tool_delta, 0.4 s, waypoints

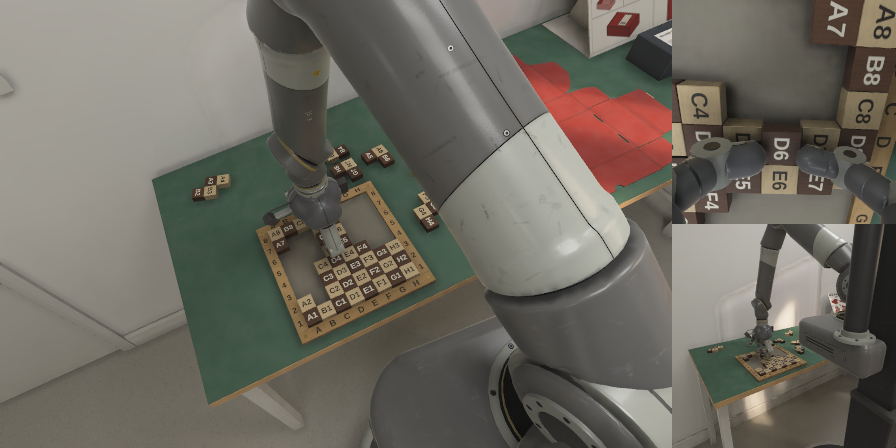R -111 747 469, 0 100 3, -41 -3 91, 21, tips 0 -25 158, 30 126 156, 0 19 161, -30 117 164. Base. Camera 775, -10 83 55, 99 12 0

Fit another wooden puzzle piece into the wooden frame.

R500500501500501499502t500498500i500500500m500502500r500501500 B500500500
